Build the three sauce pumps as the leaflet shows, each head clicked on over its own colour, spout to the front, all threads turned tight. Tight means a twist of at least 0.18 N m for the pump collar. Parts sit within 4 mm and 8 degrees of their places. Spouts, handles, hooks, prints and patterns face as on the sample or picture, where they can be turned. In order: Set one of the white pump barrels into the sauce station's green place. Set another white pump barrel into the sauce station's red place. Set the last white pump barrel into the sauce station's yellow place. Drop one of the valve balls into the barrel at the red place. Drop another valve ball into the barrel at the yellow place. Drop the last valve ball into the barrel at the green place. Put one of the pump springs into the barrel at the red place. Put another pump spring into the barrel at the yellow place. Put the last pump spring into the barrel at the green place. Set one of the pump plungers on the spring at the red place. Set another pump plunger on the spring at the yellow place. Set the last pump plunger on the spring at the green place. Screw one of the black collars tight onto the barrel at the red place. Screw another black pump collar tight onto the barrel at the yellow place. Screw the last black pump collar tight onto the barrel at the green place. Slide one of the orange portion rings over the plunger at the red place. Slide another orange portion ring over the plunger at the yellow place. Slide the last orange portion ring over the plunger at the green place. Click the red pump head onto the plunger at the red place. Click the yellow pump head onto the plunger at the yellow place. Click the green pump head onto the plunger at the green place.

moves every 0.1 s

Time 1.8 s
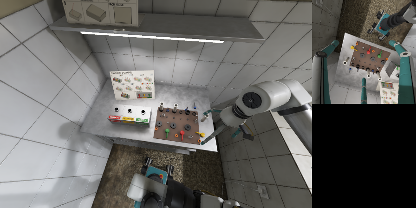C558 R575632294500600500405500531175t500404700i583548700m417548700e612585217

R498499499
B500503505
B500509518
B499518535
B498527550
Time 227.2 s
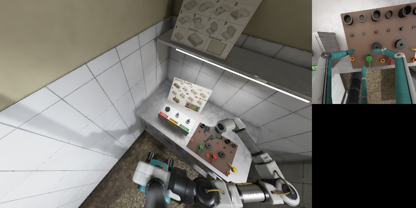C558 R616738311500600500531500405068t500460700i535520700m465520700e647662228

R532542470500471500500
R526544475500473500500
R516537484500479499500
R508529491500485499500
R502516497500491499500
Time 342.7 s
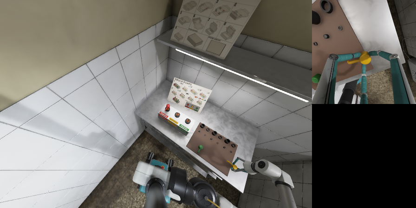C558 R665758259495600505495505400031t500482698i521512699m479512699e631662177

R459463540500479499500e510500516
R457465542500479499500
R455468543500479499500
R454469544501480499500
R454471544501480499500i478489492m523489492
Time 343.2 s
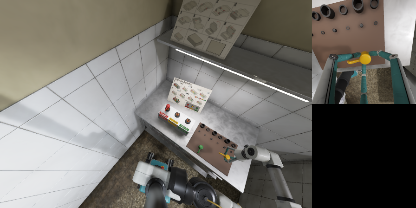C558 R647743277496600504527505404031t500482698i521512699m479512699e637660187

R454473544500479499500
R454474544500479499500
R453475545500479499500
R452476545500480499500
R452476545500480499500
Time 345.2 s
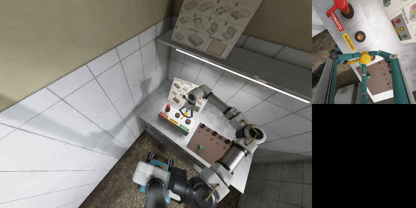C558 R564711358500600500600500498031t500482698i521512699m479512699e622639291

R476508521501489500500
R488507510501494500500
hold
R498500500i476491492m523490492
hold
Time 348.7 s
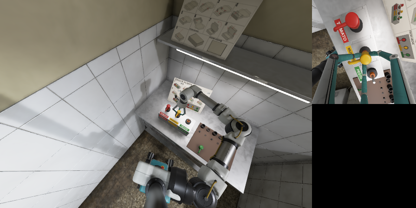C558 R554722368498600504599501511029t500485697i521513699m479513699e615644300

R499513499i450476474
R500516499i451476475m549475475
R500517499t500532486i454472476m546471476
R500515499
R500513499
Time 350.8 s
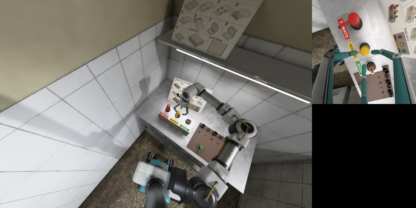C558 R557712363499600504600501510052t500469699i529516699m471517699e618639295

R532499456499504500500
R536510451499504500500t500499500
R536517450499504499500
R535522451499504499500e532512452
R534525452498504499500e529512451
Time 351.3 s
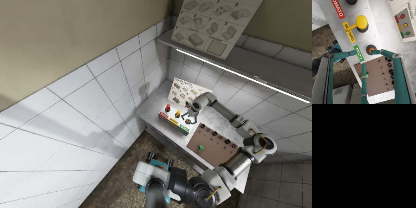C558 R573716343499600503600501503052t500468699i529516699m472517699e633642276

R533527453498504500500e527513448
R533528454499505500500
R533529454499505500500
R532530455499504500500
R532533455499504499500
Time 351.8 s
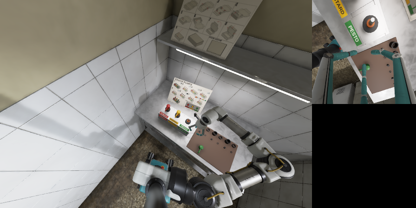C558 R588729323499600502600501496052t500468699i529516699m472517699e644648253

R532534456499504499500
R531535457499504499500
R530536458499504500500
R528536461499504500500
R524535465499504500500
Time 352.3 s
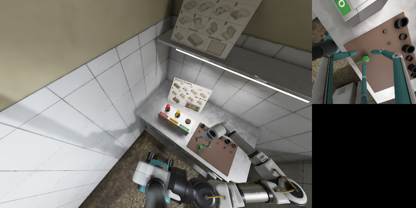C558 R602745304499600501600501490052t500468699i529516699m472517699e647656229

R518530474499503499500
R511523484499502499500
R504513492
R501506497500501500500
hold
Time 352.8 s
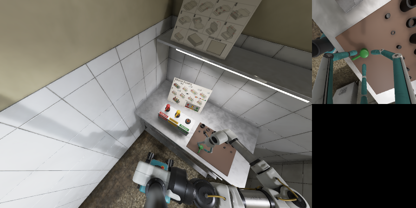C558 R608755297500600500599500487052t500468699i529516699m472517699e647658222

hold
hold
hold
hold
R498505499
R497513499
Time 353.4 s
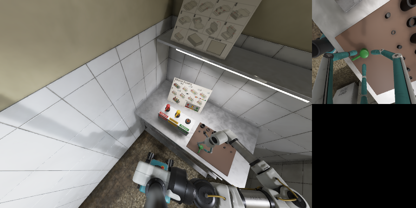C558 R608756297500600500599500487052t500468699i529516699m472517699e647658222

R497522498
R498527499e500502508
R498525499e500502507
R498519499
R498511499
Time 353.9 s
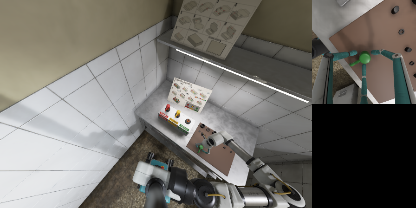C558 R607767297500600500599500487052t500468699i529516699m472517699e647660225

hold
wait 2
Rt500502500i498499500m502498500
Rt500504500i496498500m504497500
R499498500
Rt500504500i496498500m504498500
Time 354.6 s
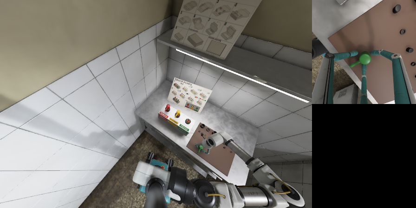C558 R607768297500600500599500487045t500471699i525515699m475514699e647660226

Rt500504500i496498500m504498500
Ri496498500m504498500
Rt500504500i496498500m504498500
Rt500504500i501500500m499500500
Ri501500500m499501500
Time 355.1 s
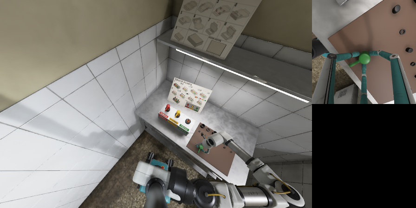C558 R607768297500600500599500487036t500477699i522513700m478512700e647660226

Rt500504501
hold
Rt500504500
Rt500504498i492496498m507496498
Rt500507497i486492496m513492496
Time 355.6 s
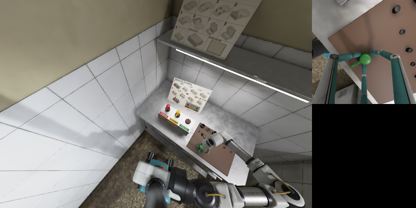C558 R607768297500600500599500487034t500481699i523513700m478513699e647660226

R499498499t500505498i489494497m510494497
R498493500t500507498i488494497m512494497
R498486501t500509497i487493496m514494496
R494475507i486492496m515493496
R491466514
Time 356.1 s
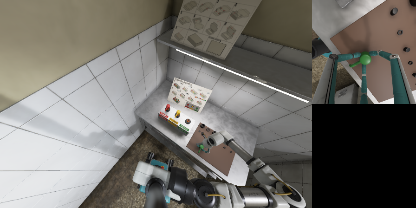C558 R607764298500600500599500487032t500482698i522512699m479513699e647659225

R486458523500500499500
R483453530i485492496
R480452534
R479452537
R478453538500499500500
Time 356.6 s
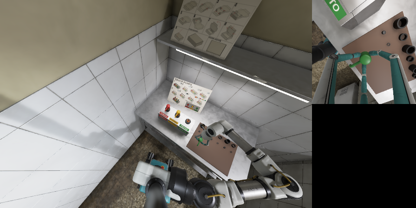C558 R600744311500600500599500487031t500482698i522512699m479512699e647655238

R477454538e493480540
R477456539
R476457540
R476459541
R475460542
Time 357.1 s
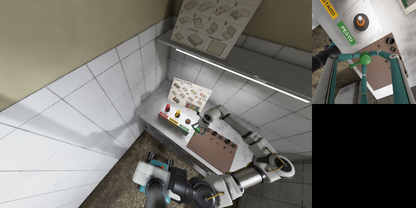C558 R591726327500600500599500488031t500482698i522512699m479512699e642646258

R476465542
R477470540
R481482533i485493495
R485492523
R491498513
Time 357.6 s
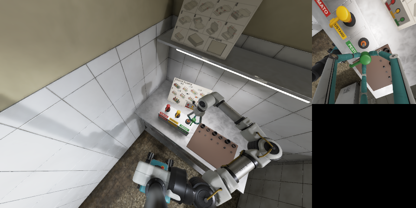C558 R582714344500600499599500488031t500482698i521512699m479512699e635641274

hold
hold
hold
hold
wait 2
R494501505499500498500
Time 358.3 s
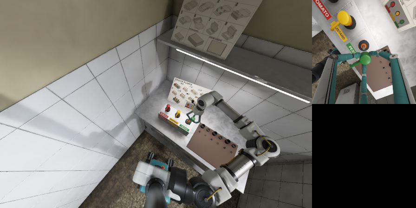C558 R581714346500600500599500488031t500482698i521512699m479512699e634641275

R490505510499500497500e490497516
R488510513498500496500
R489512512498500496500
R493513506t500507498m516493495
R496511502
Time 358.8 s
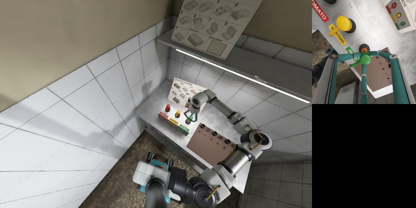C558 R578719350505600497599495488031t500482698i521512699m479512699e629641283

R499510499
R499509499
hold
hold
Rt500509498i483492495m518492495
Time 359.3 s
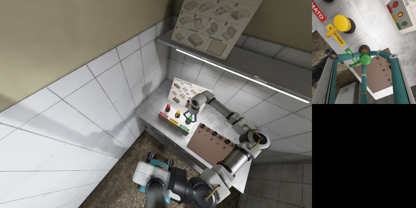C558 R578722351505600498599494488031t500483698i521511699m479512699e629643283

Rt500511497i481491494m520491494
Rt500512497i479490493m522490493
R499502499t500516495i474487490m527487490
R499505499t500527489i460479481m541479481
R499508499t500532486i454476476m546475476
R499511499m547475475
R499513499m547473475
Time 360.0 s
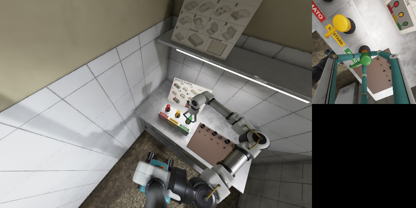C558 R578724351505600498599495488028t500485697i520511698m480513698e629644284

R499513499
R500515499t500529488m546473476
R500515499t500531486i456475478m545472477
R500513499
R500505499
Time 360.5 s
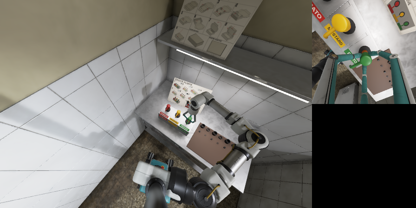C558 R578725352505600498599494488028t500486696i520511698m480514698e629645285

R500500499
R500499499
hold
hold
hold
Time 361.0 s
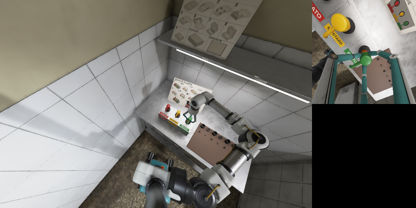C558 R578725351505600497599494488028t500485696i520510698m480513699e629644284

Rt500524491i466481485m535479485
R499499499t500508497i488493496m512492496
Rt500499500i500500501m499500500
R499497499t500499500i501501500m499501500
R498493499t500499500i501501500m499501500
R498486498t500498500i501501499m499501500
R497475496t500493501i503502500m496502500
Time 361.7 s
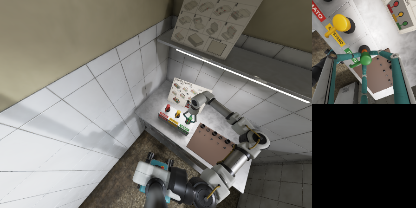C558 R578722350505600497599494488036t500481697i523512698m477515699e629644283

R497465492500500501500t500489501i505503500m495502500
R494458480501500502500t500491502i504503501m497501500e508484483
R492456468502500502500t500494502i501501501m500499501e513481473
R491459459502500502500
R490465457501500503500i499500500m501499500
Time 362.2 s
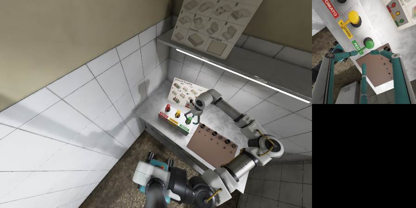C558 R575704339503600500599498488048t500470699i527515699m474516700e633636275

R491477465
R493489475
R495496486500500501500
hold
hold
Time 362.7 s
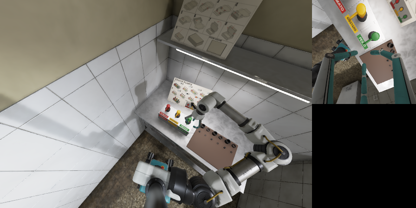C558 R573700331500600501599500488047t500470700i526515699m474515699e636635269

hold
hold
hold
hold
hold
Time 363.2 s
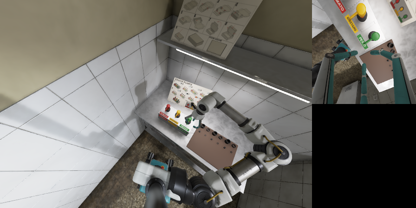C558 R573700331500600500599500488047t500470700i526515699m474515699e636635269

hold
hold
hold
hold
hold
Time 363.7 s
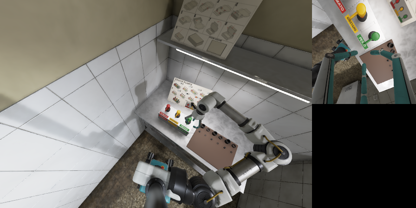C558 R573700331500600500599500488047t500470700i526515699m474515699e636635269

done
